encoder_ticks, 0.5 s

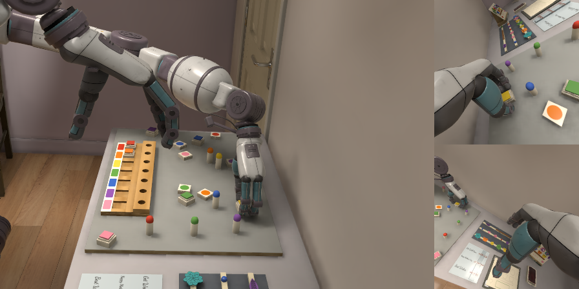R joints 42 94 14 108 90 -77 19, 616 -560 388, 0 0 -100, 100 0 0, 119, tips 21 -14 152, 30 130 154, 6 130 155. L joints 111 2 -87 47 104 -55 -42, 892 -213 35, 1 0 -100, -20 98 0, 40, tips 21 -27 153, 34 -88 155, 9 -88 154. Torso joints 386. Base. Camera 691 -1271 722, 10 89 -44, 99 -7 8
2525,3115,2209,3274,3068,1166,2264,119,21,-14,152,30,130,154,6,130,155,3307,2068,1056,2579,3236,1422,1568,40,21,-27,153,34,-88,155,9,-88,154,386,0,0,2048

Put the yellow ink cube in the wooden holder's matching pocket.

2525,3115,2209,3274,3068,1166,2264,119,21,-14,152,30,130,154,6,130,155,3306,2068,1057,2580,3235,1422,1568,27,21,-36,153,34,-81,155,9,-81,154,386,0,0,2048
